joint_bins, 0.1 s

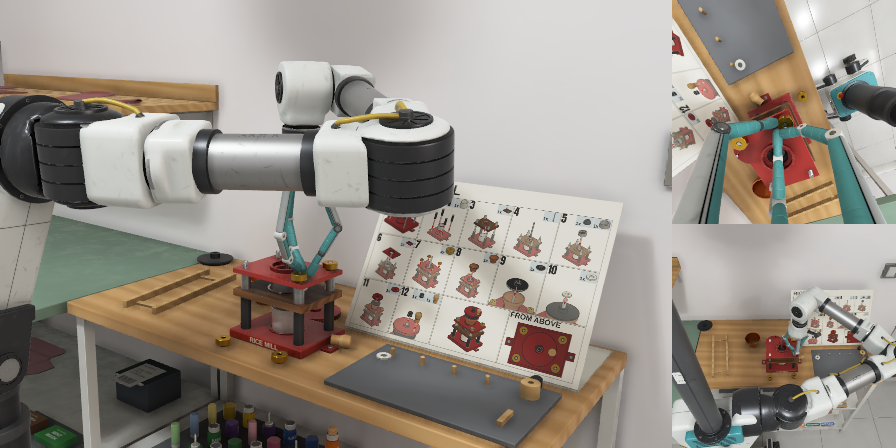R joints 98 77 -82 123 -83 97 106, 383 -285 141, 4 4 -100, -51 86 1, 11, tips 0 -17 200, -7 2 192, -11 -6 197. Torso joints 327. Base. Camera -531 -906 471, 83 50 -22, 52 -85 2

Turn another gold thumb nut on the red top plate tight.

128 128 128 128 128 128 128 15 128 128 128 128 128 128 128 128 128 128 128 128 128
